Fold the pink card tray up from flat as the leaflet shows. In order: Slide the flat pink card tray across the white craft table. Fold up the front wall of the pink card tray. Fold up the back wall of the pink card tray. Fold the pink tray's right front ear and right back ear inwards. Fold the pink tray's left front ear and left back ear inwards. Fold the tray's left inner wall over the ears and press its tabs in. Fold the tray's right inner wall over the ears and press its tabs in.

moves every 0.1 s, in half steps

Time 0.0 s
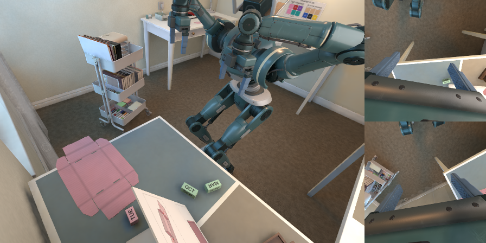C542 R502576456500600500543500410110e504533530 L553586399500600499543500410110e625535377

hold
E490506
E466519
E439535
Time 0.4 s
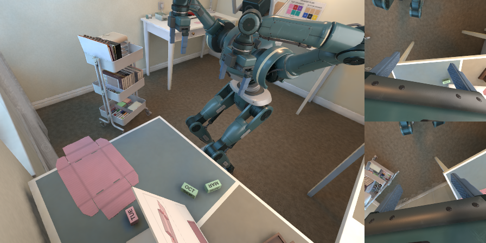C542 R502576456500600500543500410110e504533530 L553586399500600499543500410110e625535377

E423544
E429540
E454526
hold
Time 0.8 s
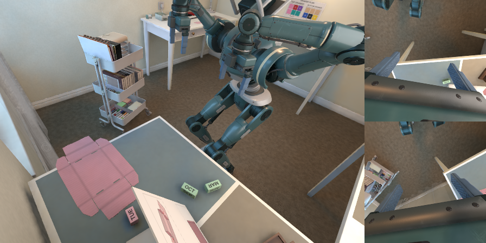C542 R502576456500600500543500410110e504533530 L553586399500600499543500410110e625535377

hold
hold
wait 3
R500498500 L500498500
R500486500e500486500 L500486500e500486500
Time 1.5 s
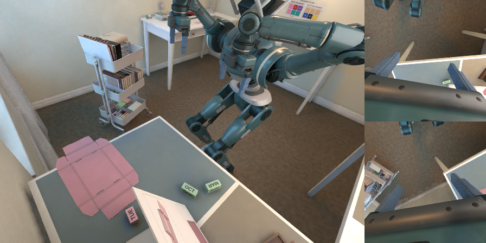C542 R502576456500600500543500410110e504533530 L553586399500600499543500410110e625535377

R500470500e500470500 L500470500e500470500
R500456500e500458500 L500458500e500458500
R500454500e500456500 L500454500e500456500
R500458500e500456500 L500458500e500456500
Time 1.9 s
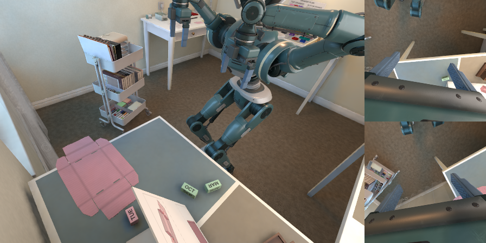C542 R501569456500600500543500410110e504526530 L553579399500600499543500410110e625527378

R500472500e499466502 L500470500e500466500
R500488500
hold
hold
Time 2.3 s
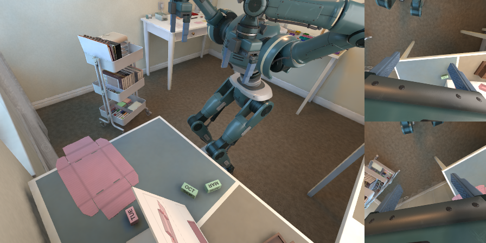C542 R502564456500600500543500410110e504521530 L553574399500600499543500410110e625522377

hold
hold
hold
L501498498500498500500
L503498493501494503500
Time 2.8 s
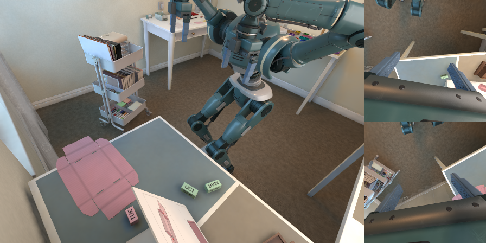C542 R501564456500600500543500410110e504521530 L553574399499600499544500410110e625522378

L503496488503490504500
L505496485505486504500e520504501
L507494481505482504500e525504503
L510494478506480505500e529510501
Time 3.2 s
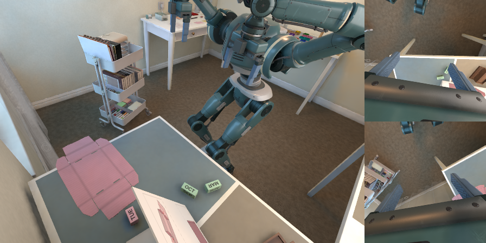C542 R502564456500600500543500410110e504521530 L554573395496600502553504416110e629524377

L510494474507476508500e532516498
L511494472509472509500e537518498
L512494470511470510500e538524499
L515496469514470509500e539528497
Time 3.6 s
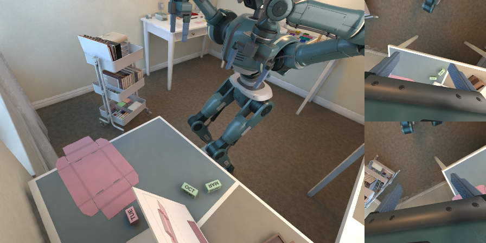C542 R501564456500600500543500410110e504521530 L557572389488599509569515429110e636528377

L515498469517468511500e539532497
L513502469520466510500e538536494
L512504470520466510500e537542493
L511506472522466509500e535546492
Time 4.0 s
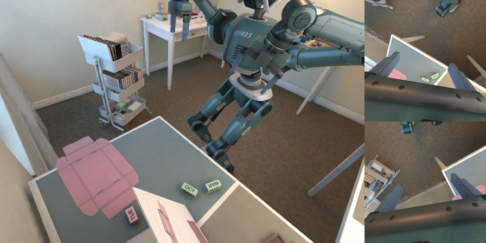C542 R502564456500600500543500410110e504521530 L560572383477595519582530452110e645536375

L508510475524466510500e530550493
L504512478527468509500
L498514481530470508500e517556488
L493516488530474506500e510558485
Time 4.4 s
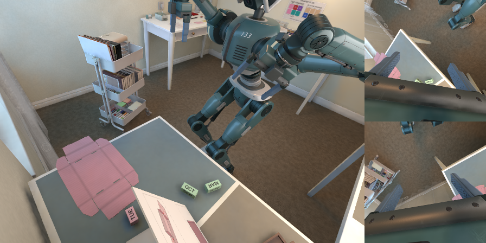C542 R502564456500600500543500410110e504521530 L561575378466589530588541476110e650548373

L488520492531476504500e502558483
L481520498532478502500e495558482
L476518504531482500500e487556480
L469516509531484500500e479552479
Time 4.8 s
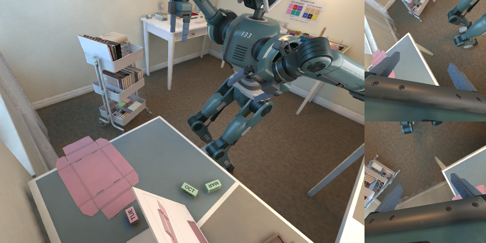C542 R502564456500600500543500410110e504521530 L557579378458579544589546502110e649560369

L464516514530486497500e472542480
L462514519528490493500e466534479
L461512521524492492500e460528481
L459508525522494491500e456524481
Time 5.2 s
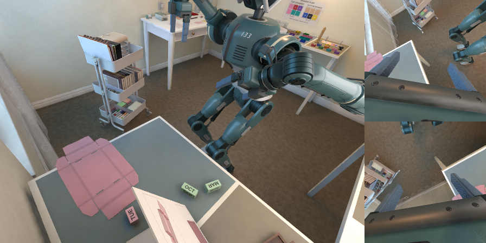C542 R501564456500600500543500410110e504521530 L548582382457570557590539520110e642568365

L457508528520494487500e450522480
R500500500e499496502 L457504530516496486500e451506483
Re500504500 L459502529511496486500e453492486
L458498531510496485500e450488489
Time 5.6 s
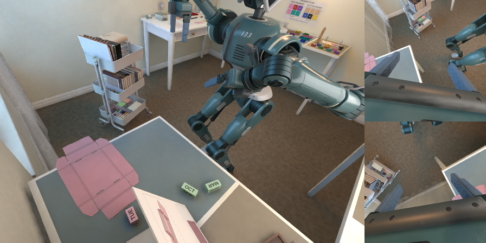C542 R502564456500600500543500410110e504521530 L540583388461567563592529526110e633570362

L457498533507496481500e447480490
L464498529502496481500e454474493
L472498522502494483500e464474496
L475498519499494484500e468472498
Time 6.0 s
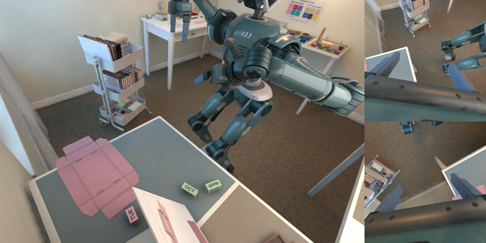C542 R502564456500600500543500410110e504521530 L532583393468570564594515530110e622566360

L477498515496494485500e471468499
L480496513495492487500e475468501
L485496508495492487500e477472502
L487498505495492487500e480470504
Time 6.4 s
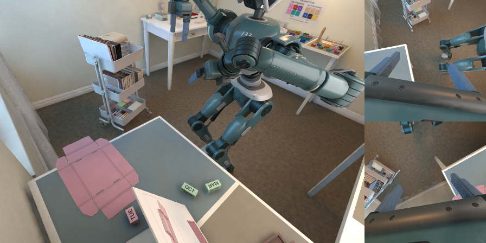C542 R502564456500600500543500410110e504521530 L528582396473575560594506535110e616559360

L488498503495492488500e487470505
L490496502494492490500e487474505
L494496499495492493500e491478505
L495498497495494496500
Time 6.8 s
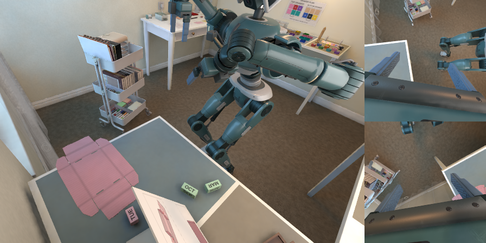C542 R502564456500600500543500410110e504521530 L526581396475579556592502539110e613553361

L496498498495496496500
L496498498497496496500e496482505
Le498486504
L500498500498498499500
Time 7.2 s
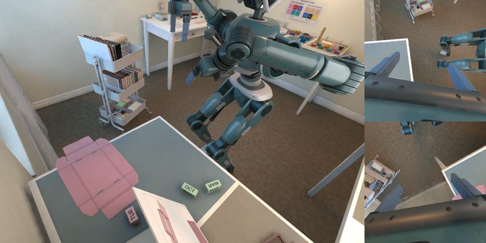C542 R502564456500600500543500410110e504521530 L525581396475581554591500542110e613550362

hold
hold
hold
B504501503
B514503512
